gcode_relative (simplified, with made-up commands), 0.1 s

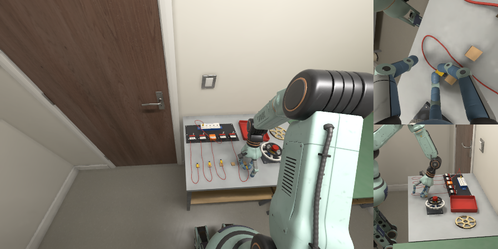R 317 -147 21, -41 1 -91, 91 -2 -41, 33, tips 0 -48 147, 11 6 146, -11 6 147. Base. Camera 51 205 688, 67 -4 -74, -6 -100 0

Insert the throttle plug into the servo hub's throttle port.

G91 G1 X2.1 Y-0.7 Z0.5 A0.3 B2.5 C0.0 S18.4
